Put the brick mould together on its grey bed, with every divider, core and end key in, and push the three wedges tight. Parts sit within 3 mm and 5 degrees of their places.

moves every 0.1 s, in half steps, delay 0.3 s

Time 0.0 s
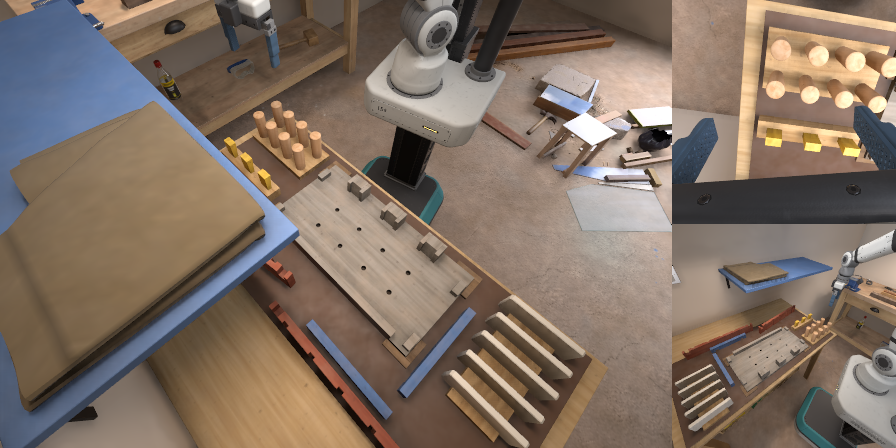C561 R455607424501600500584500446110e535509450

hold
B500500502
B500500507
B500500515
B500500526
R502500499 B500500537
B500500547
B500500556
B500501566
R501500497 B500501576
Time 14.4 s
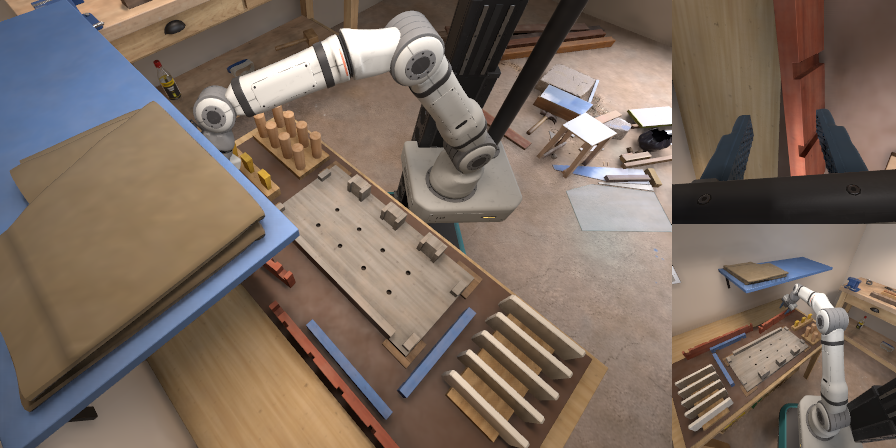C561 R429650346471588463555547570050e535584391

R500522500525500480500
R502514499525502480500
R500512500524502482500
R500510500521500485500
R500510500518500487500
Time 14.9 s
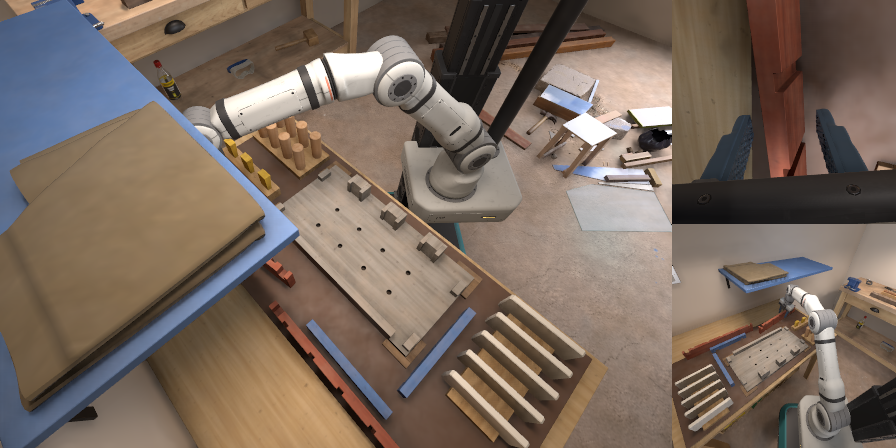C561 R429658346482596478559528576050e527593385

R498508501514500489500
R500506500511500491500
hold
hold
hold
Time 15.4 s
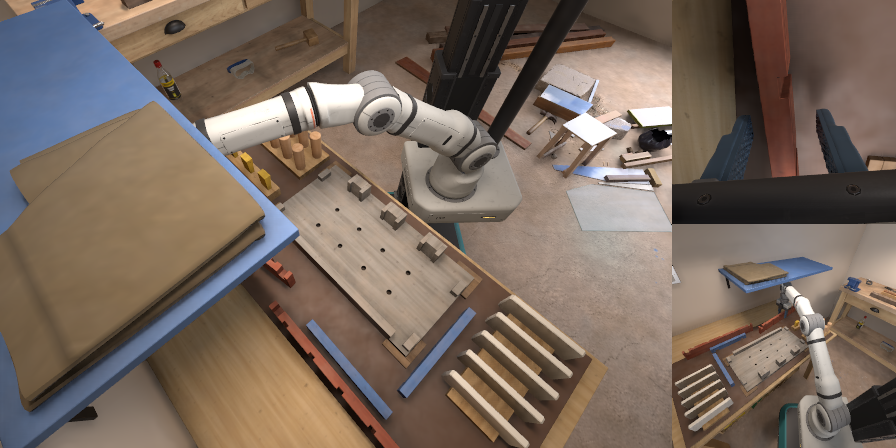C561 R429661346497600498562503579050e518605379

hold
R500500500500500500460
R500500500500500500460
R500500500500500500460
R500500500500500500460
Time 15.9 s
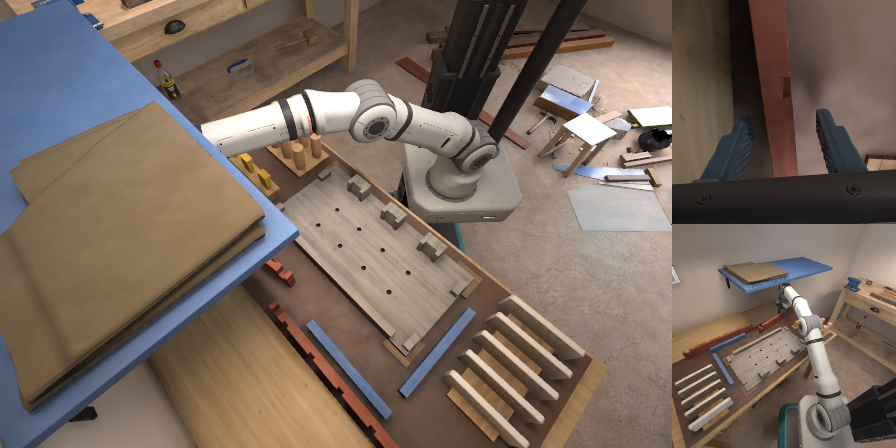C561 R429662346500600500562500579050e517607378

hold
hold
hold
hold
hold
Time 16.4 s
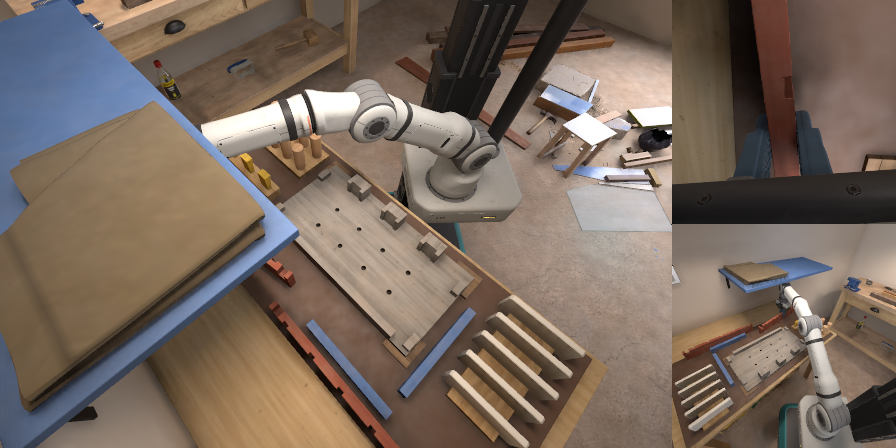C561 R429662346500600500562500579018e517607378

R501496502493500504500
R502492503486500511500
R503488505479500515500
R505482504475500520500
R515478502472500522500
R531470497473500521500
R561464485484502512500
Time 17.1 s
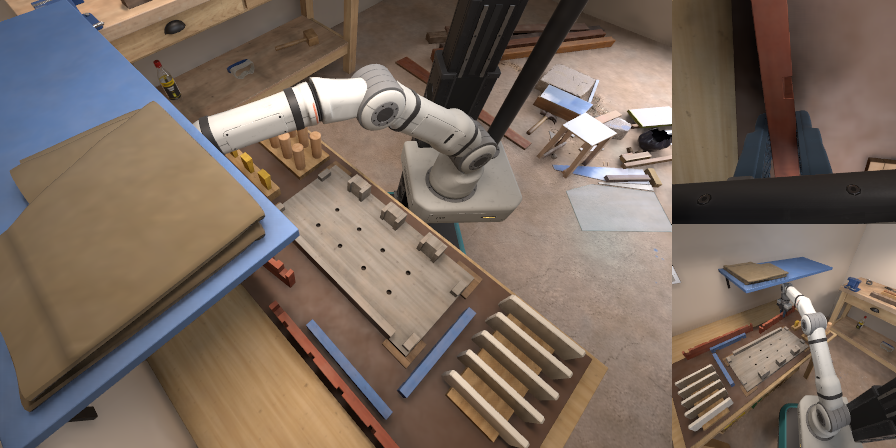C561 R429661346493599492561511578018e522600382

R589462473496506500500
R607464464506508491500
R609468463513506487500
R609474460517506485500
R611478459519506481500
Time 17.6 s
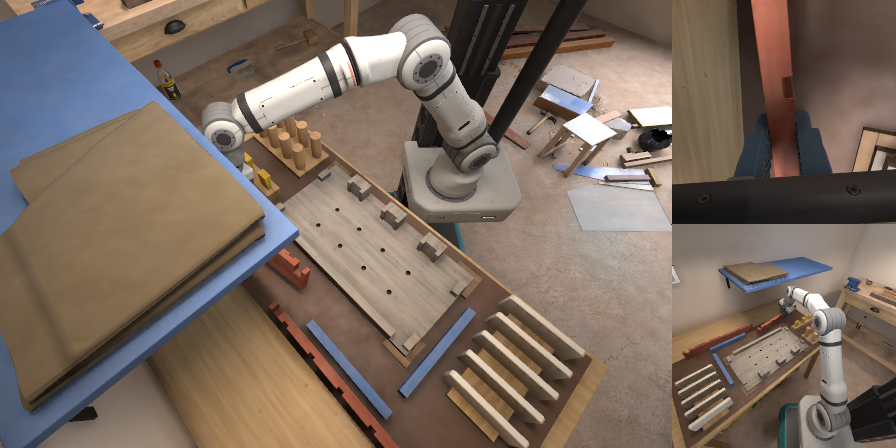C561 R441654344479595476560531574018e540582388

R614482460521508480500
R612488461520508478500
R610492462517508482500
R604498463513506487500
R591508469506506491500
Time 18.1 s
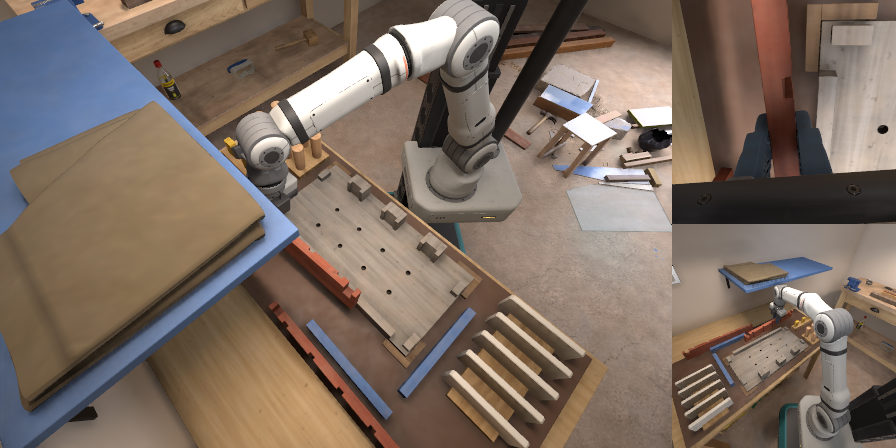C561 R469648334490599491567513573018e554574384

R572516476
R547522485499502498500
R527522490
R512516497499502498500
hold
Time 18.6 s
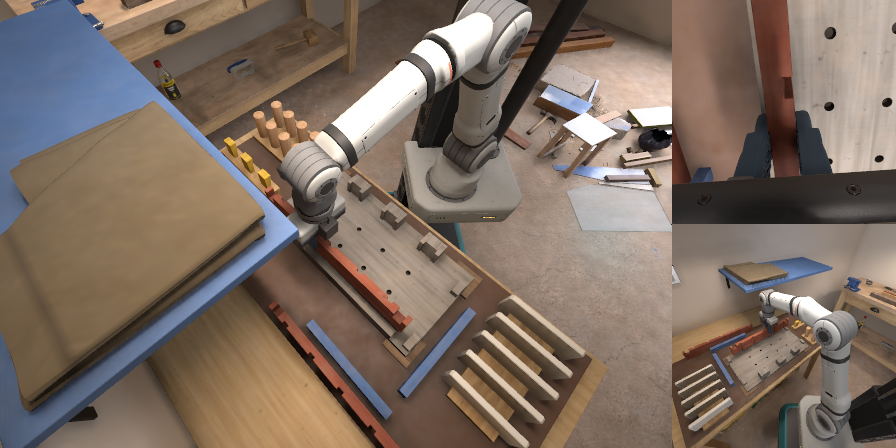C561 R493649325499600501572500569018e564571382

hold
hold
R494494501501500502500
R491492501502500503500
R492500498502500503500
R495510496504500502500
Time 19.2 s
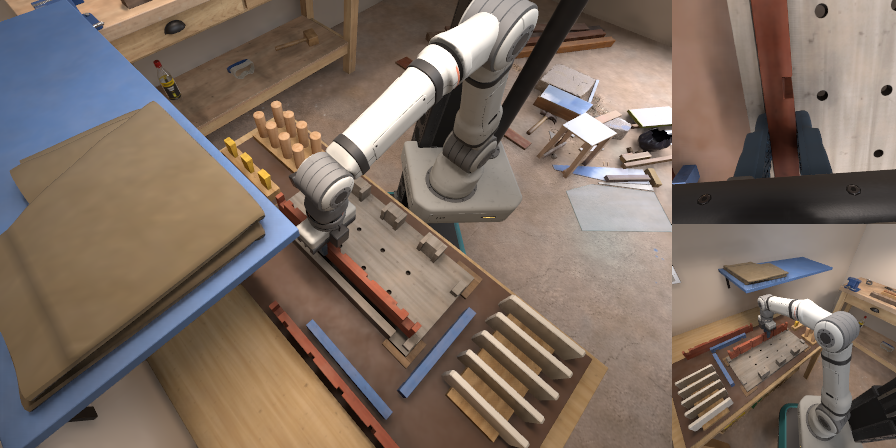C561 R497653324500600501573500569018e566571382

R500510493
R505504492
R504504495497500499500
R501512497496500498500
R499516498495500496500
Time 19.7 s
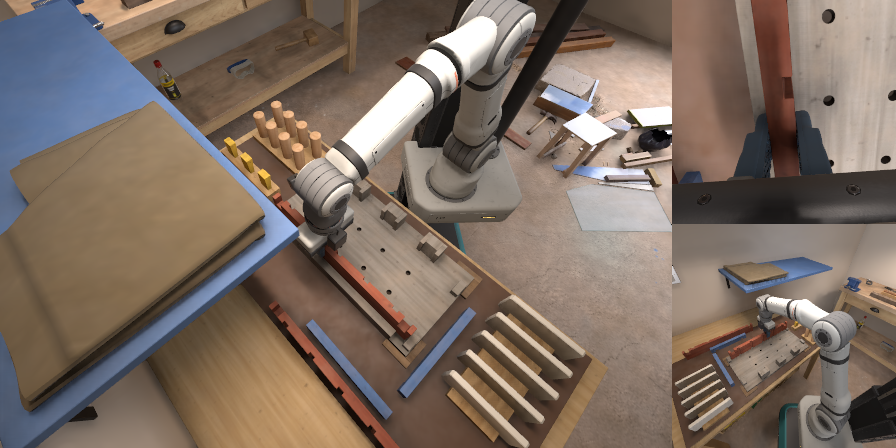C561 R495654323497600503573500569018e565571381

R497518499
R497514499498500497500
R497510499499500498500
hold
hold
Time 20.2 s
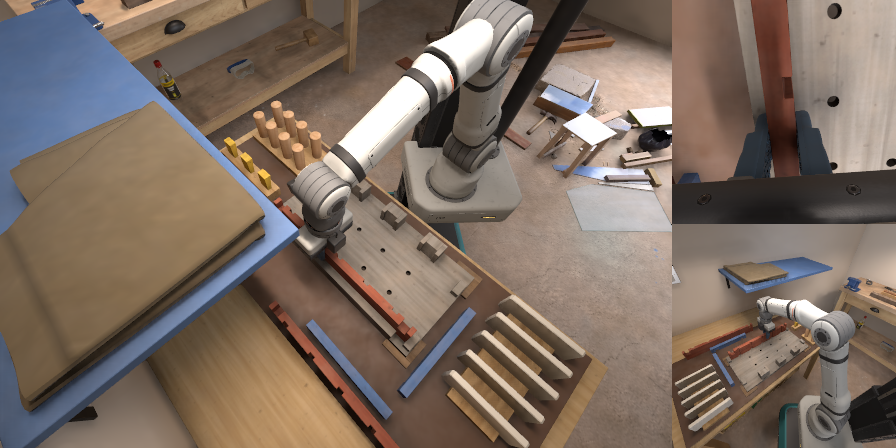C561 R495657323499600501573500569018e564572380

R500498500
hold
hold
hold
R500500500500500500512
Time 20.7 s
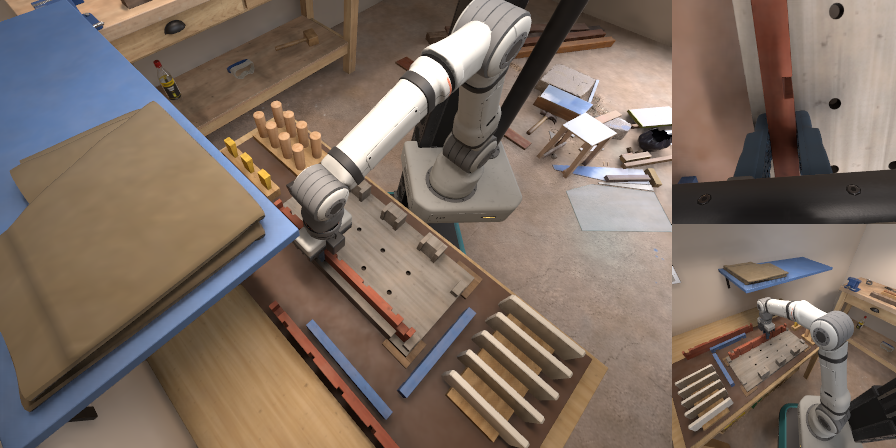C561 R495658323500600501573499569018e563572380

hold
hold
hold
R500498500
R500482500
R499460498
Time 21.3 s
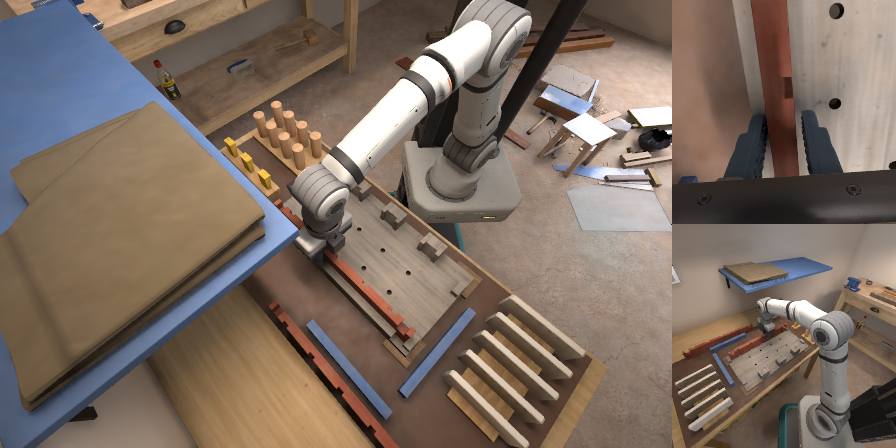C561 R495658323500600501573500569030e563572380

R505440490
R514432473
R527444441498500501500
R537468411497500502500
R538488391494500506500
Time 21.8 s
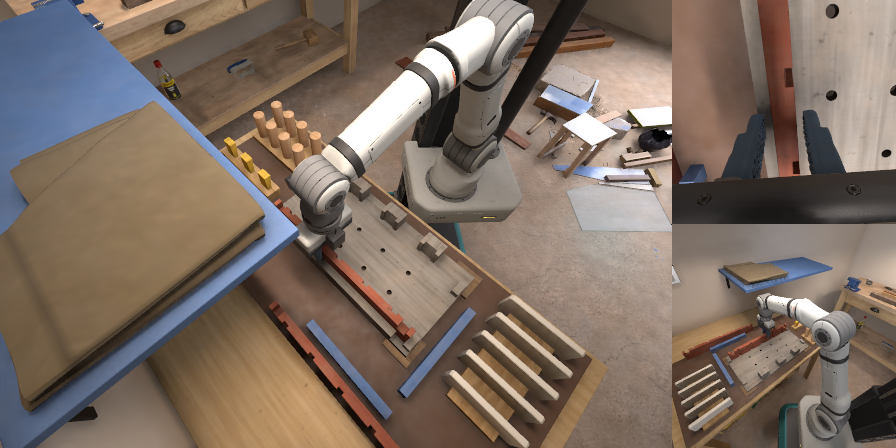C561 R495651322500600501573500569030e564571381

R530496385489500509500
R515500384495500503500
R504506385505502492500
R492512385510502489500
R484514392
